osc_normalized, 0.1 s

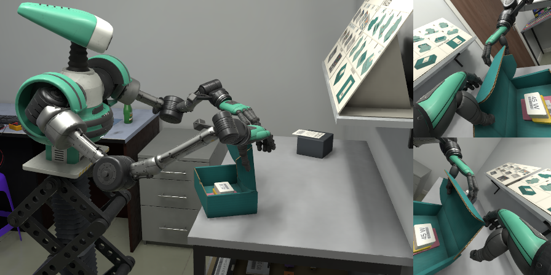R 634 -165 183, 18 38 -91, 38 82 42, 69, tips 15 3 125, 21 86 125, 4 88 125, -12 85 122, -27 86 110. L 581 2 184, 33 -29 -90, -68 59 -44, 79, tips 15 0 124, 21 -93 126, 4 -94 126, -12 -94 122, -28 -95 107. Base. Camera 721 -1409 636, -17 94 -30, 98 18 -1

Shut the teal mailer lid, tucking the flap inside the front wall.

[0.018, -0.088, 0.031, 0.000, 0.000, 0.000, -0.33, -0.002, 0.034, 0.002, 0.000, 0.000, 0.000, 0.000, 0.000, 0.000, 0.000, -0.014, 0.000, 0.003, -0.017, 0.003, 0.000, 0.000, 0.000, 0.000, 0.000, 0.000, -0.63, 0.000, 0.000, 0.000, 0.000, 0.000, 0.000, 0.000, 0.000, 0.000, 0.000, 0.000, 0.000, 0.000, 0.000, 0.000, 0.000, 0.000, 0.000]
